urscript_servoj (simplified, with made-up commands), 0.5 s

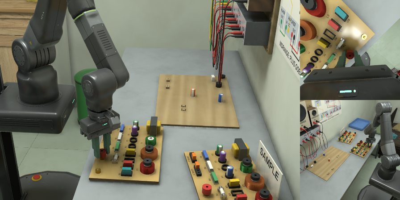R joints 40 43 99 0 38 7, 357 -334 39, 0 0 -100, -72 -69 0, 25. Torso joints 405. Base. Camera 564 -1333 735, -6 89 -46, 100 7 1
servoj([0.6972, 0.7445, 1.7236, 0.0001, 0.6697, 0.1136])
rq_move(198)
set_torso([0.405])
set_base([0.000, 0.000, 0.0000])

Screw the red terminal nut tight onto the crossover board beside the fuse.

servoj([0.6964, 0.7447, 1.7232, -0.0023, 0.6727, 1.3052])
rq_move(208)
set_base([0.000, 0.000, -0.0001])
